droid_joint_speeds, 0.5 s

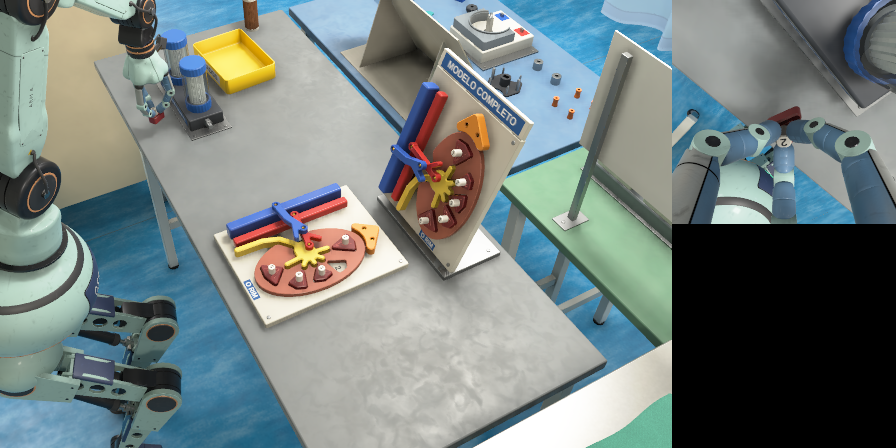R joints -54 2 123 -12 49 118, 208 290 68, 0 0 -100, 56 -83 0, 8, tips 0 -12 146, 10 5 146, -11 6 146. Torso joints 135. Base. Camera 344 -1094 1104, 14 67 -73, 98 -20 0

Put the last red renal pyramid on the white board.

[0.48, -0.36, 0.08, 0.11, 0.21, -1.16, 1.00, 0.000, 0.004, -0.002, -0.004, 0.000, -0.002, 0.004, -0.002, -0.004, 0.000, 0.000, 0.000, 0.000]
